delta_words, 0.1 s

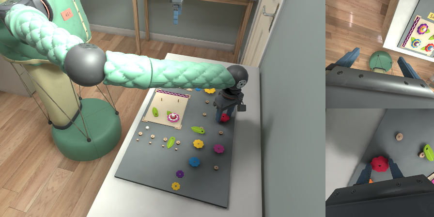R 261 707 634, 0 100 0, -87 0 -49, 48. L 82 531 1193, 0 100 0, -21 0 -98, 110. Camera 739, 0 72 69, 100 0 0

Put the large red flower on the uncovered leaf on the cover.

R left 1 up 8 away 1 close 1 L right 0
